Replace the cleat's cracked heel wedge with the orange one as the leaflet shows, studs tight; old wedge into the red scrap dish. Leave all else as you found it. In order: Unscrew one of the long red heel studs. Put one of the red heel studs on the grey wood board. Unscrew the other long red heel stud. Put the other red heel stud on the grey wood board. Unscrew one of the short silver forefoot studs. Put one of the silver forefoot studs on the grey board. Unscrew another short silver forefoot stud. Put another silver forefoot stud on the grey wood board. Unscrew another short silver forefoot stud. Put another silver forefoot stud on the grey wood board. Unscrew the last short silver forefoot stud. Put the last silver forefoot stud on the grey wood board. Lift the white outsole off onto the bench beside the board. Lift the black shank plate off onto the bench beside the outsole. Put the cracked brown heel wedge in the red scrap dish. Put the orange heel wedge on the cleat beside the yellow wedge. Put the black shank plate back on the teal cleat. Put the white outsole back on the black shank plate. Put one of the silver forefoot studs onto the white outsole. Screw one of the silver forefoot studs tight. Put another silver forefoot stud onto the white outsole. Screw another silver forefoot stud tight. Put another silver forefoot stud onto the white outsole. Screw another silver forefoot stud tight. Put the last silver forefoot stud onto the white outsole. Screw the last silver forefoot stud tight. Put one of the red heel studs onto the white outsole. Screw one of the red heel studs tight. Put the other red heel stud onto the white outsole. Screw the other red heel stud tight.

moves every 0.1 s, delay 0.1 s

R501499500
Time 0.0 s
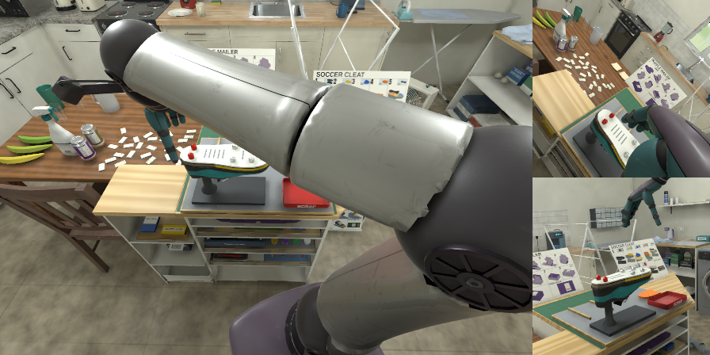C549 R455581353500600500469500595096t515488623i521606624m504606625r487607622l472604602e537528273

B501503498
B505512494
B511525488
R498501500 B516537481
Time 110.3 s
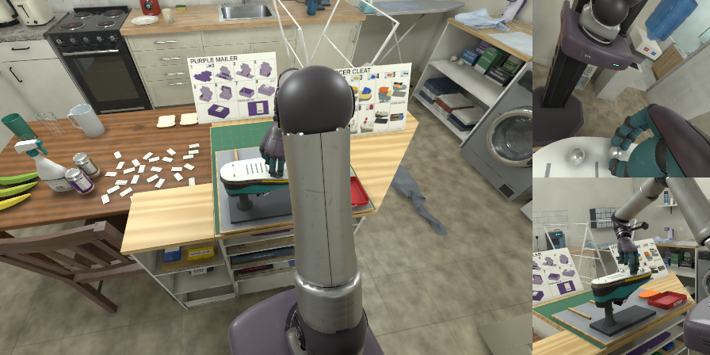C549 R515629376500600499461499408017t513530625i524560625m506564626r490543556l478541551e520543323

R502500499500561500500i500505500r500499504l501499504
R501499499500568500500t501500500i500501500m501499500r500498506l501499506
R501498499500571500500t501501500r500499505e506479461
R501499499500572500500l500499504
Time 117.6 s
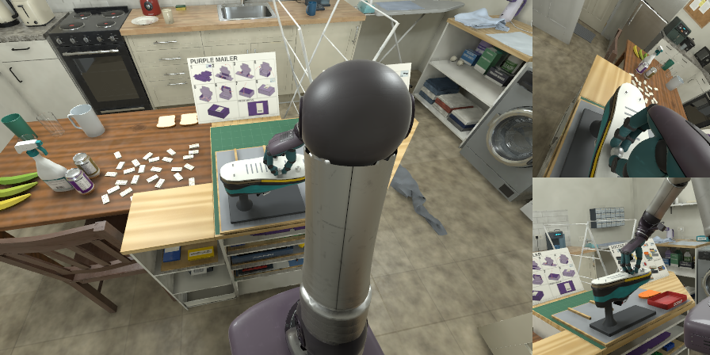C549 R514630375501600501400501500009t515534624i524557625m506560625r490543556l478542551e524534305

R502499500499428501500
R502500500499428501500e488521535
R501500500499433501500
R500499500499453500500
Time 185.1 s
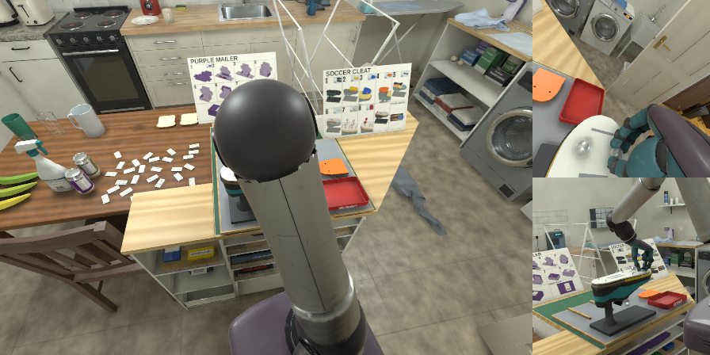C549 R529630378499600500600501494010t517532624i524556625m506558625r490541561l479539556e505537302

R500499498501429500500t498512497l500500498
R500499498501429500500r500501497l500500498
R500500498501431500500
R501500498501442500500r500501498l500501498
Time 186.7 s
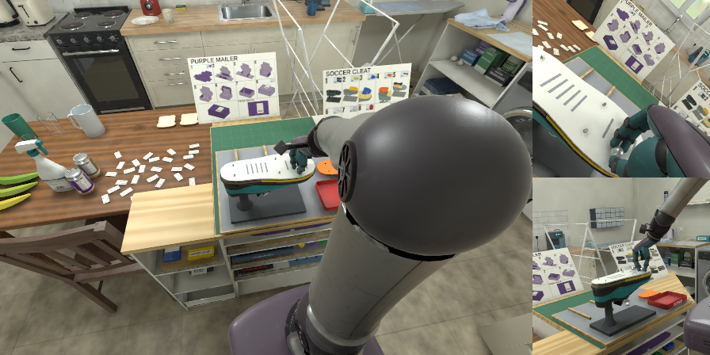C549 R528630378500600499472501596009t515534624i524556625m506559626r490542556l478541551e530528280

R502499499501452501500t497509497r500501499l500501500
R502499500501443501500
R502499500500436502500
R503500500500431502500
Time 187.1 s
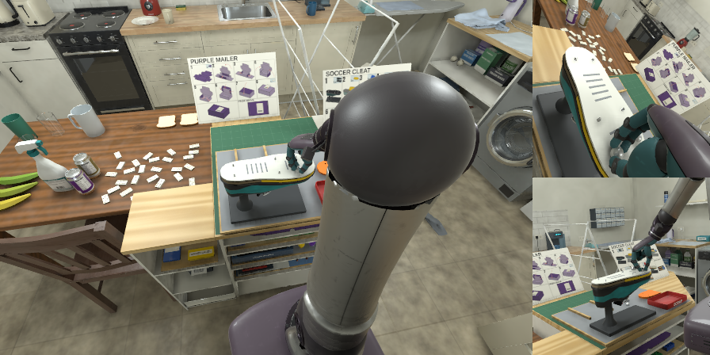C549 R528630378501600500426501567009t514533624i524556625m506559626r490543556l478542551e529530290

R503500500500430502500
R503500500500429502500e502523558
R503499500499429501500
R502500500499429501500
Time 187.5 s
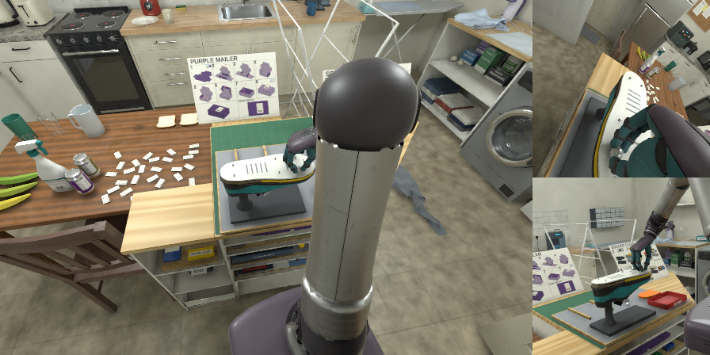C549 R528630378500600501400500495009t514533624i524556625m506559626r490543556l478542551e530535309

R502500500499430501500
R502500500499430501500
R501499500499440500500
R501499500499460500500
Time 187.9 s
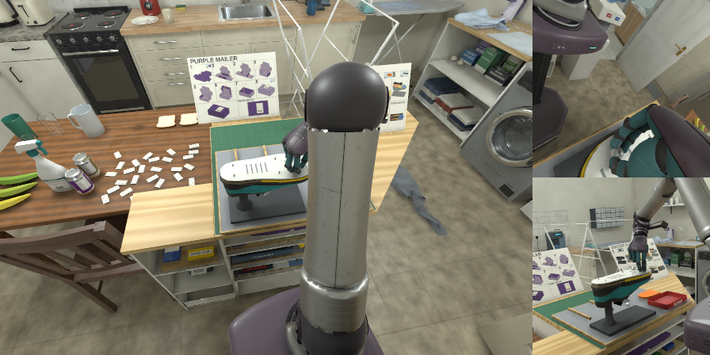C549 R529630378500600501433500426009t514533624i524555625m506559626r490543556l478542551e529542321

hold
hold
hold
R501500500500499500500
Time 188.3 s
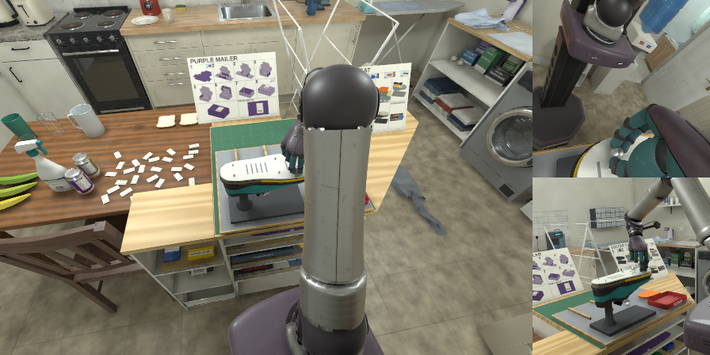C549 R529630378499600500454500411009t514533624i524556625m506559626r490543556l478542551e528544325

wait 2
R500499500t499508498i499496499m500494498
R500498500500501500500t500503499i499499499m500498499
R500498500500506500500t500499500i500501500m500501500e497500499
R500498499500514500500t500497500i500503500m500503500
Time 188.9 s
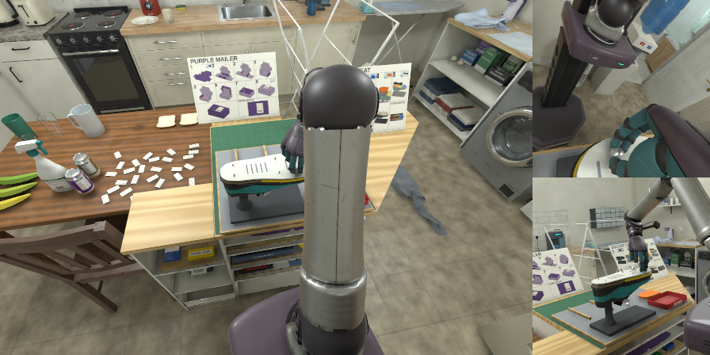C549 R529630378499600500454500411010t514533624i524556625m506559626r490543556l478542551e528544325

R500499499500532500500t500495500i500504500m500504500
R500499499500550500500
R501499499500564500500t500499500
R501499499500570500500
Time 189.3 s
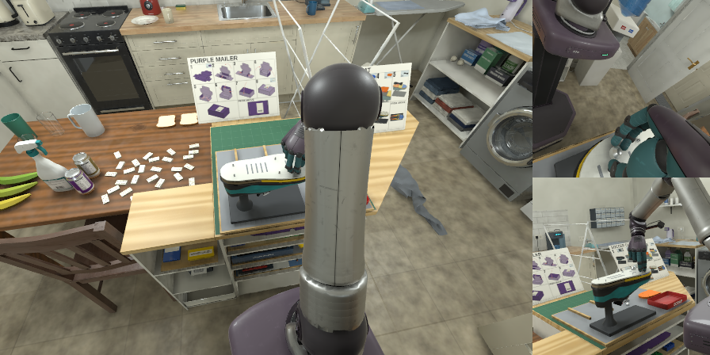C549 R529630378500600500430500428019t514528624i524560625m506563626r490543556l478542551e529542322

R501499499500572500500i500503500m500502499r500498504l501498503e499478459
R501499499500572500500m500501499r500499504l500499503
R500499499500572501500i500503500r500498507l500499504
R500499498501572501500t501500500l500499502
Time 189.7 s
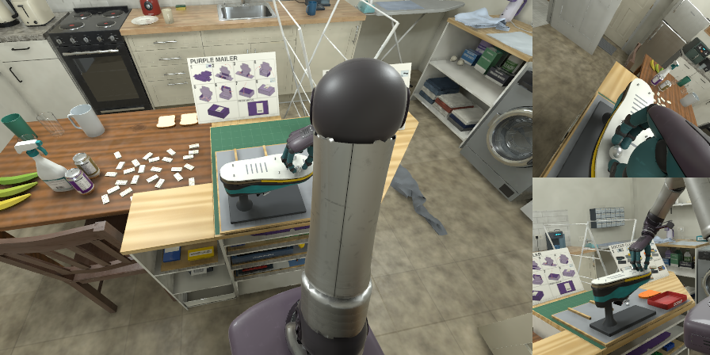C549 R529630378501600499400501499020t514529624i524563625m506565625r490541559l478541553e529536311

R501499498501572500500r500500504l501498504
R501499498501570500500r500500502
R501499498501560500500r500500502l501499503
R501499498501548500500
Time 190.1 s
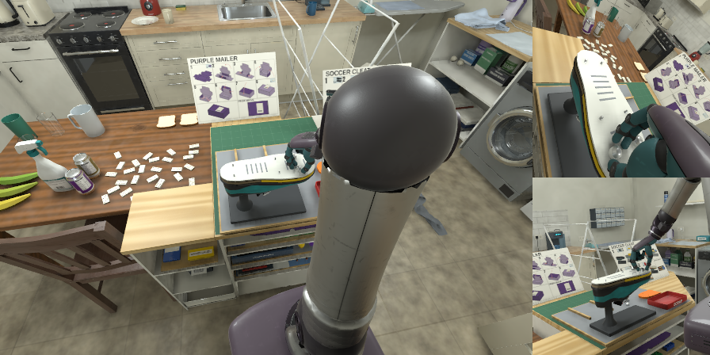C549 R529630378500600499430501571021t515529624i524564625m506565625r490541564l478539557e528530292

R501499499501539500500r500500502l500500502
R501499500501534500500
R500499500501531500500
R499499500501528500500
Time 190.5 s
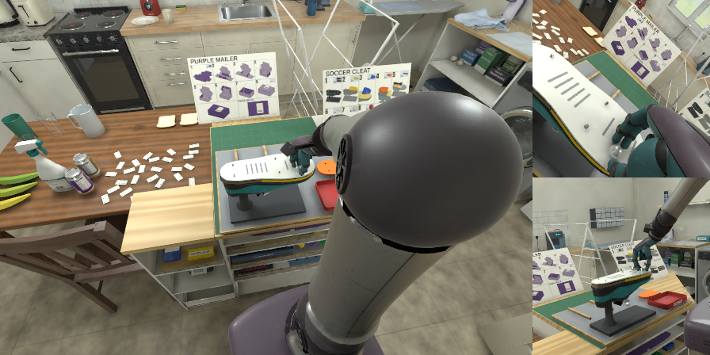C549 R529630378499600499473501596021t515529624i524564625m506565625r490541566l478539560e529528281

R499498500501527500500
R500499500500526500500
R500499500500526500500
R501499501500526500500
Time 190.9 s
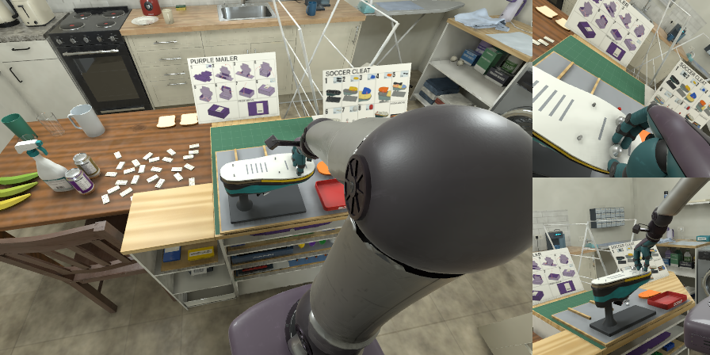C549 R529630378499600499507501600021t515529624i524564625m506565625r490541566l478539560e530528277

R501499501500529499500
R502499501501534499500
R501499501501539499500
R501499501501545499500
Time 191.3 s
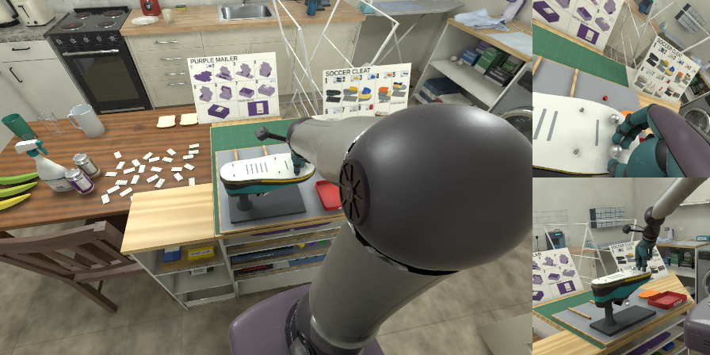C549 R529630378499600499534501594021t515529624i524564625m506565625r490541566l478539560e529528278

R501498501501554499500
R501499500500563500500
R501499500500569500500e452514542
R500500499500571500500
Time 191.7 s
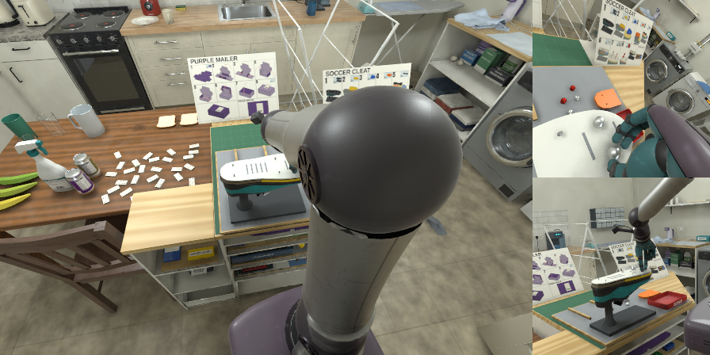C549 R529629378499600500579501561021t515529624i524564625m506565625r490541566l478539560e522529286

R500500499499572499500
R499500499499572500500
R500501499499573500500
R499501499499564501500
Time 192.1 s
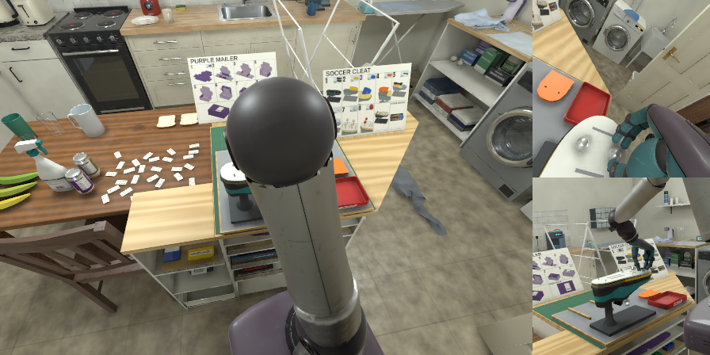C549 R529629378500600501599500486021t515529624i524564625m506565625r490541566l478539560e506536301

R500501499499543501500
hold
hold
hold
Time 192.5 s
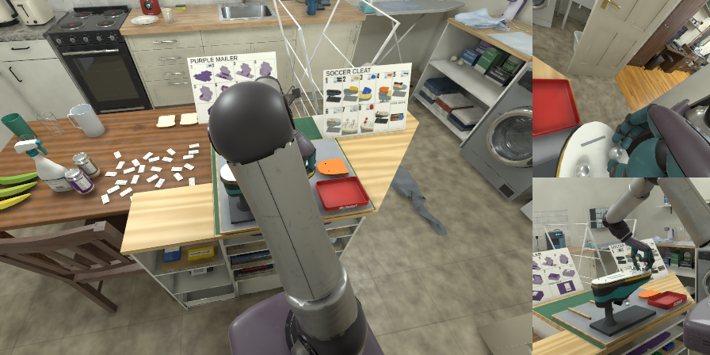C549 R529629378500600500576500435021t515529624i524564625m506565625r490541566l478539560e501543313

hold
Rt500503500i500498500m500497500
R501501500t500504500i500496500m500495500
Rt500504500
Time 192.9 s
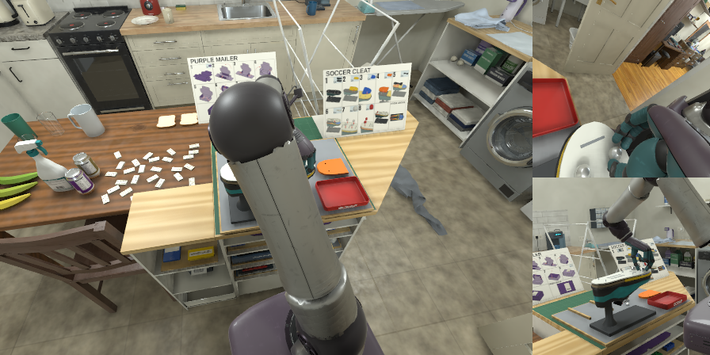C549 R529629378500600500575500434019t515530624i524564625m506563625r490541566l478539560e501543313

Rt500501500i499496500m500495500
Rt500498500i499496500m500495500
R502500499500498500500i500496500m501500500
R501500499500494500500t500499500i500498500
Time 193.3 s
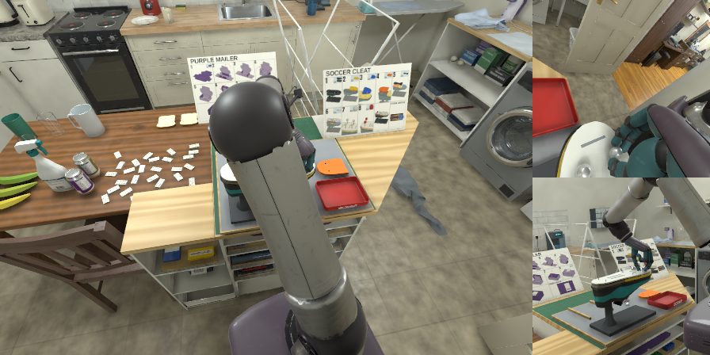C549 R529630378500600500575500434014t515530624i524559625m506559626r490541566l478539560e500544314

R501500499500486500500t500505499m500498499r500500499l501500499
R501499499501468500500t501510498i499498499m499495498r500500497l501501498
R501499499501450500500t500507498i499499499l501500497
R500499499501437500500t500507499i499498499r500500497
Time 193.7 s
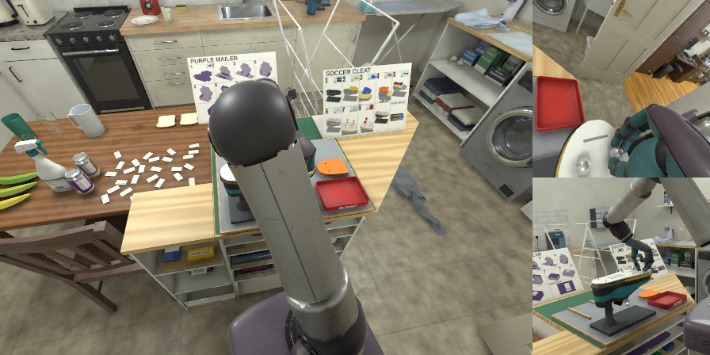C549 R529630378499600500587500451011t516532624i523558625m506558625r490541565l479539558e501542310

R500499499500431500500t499508498r500500497l501500497
R500499499500428500500t499509498i500497499r500500497
R500499499500427500500t499510497i500496498m500496498r500500497l501501498
R500499498501427500500r500500497l500500498
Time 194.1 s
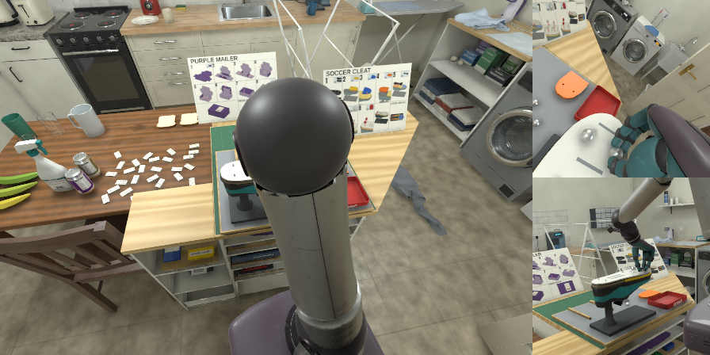C549 R529630379499600499597501525011t516532624i523558625m506558625r490541561l479539555e511533295

R500499498501430500500t498511497i499495499m500494498l500500498
R501499498502440500500i499496499r500501497l500500498
R501499498502452500500
R501500498501462500500
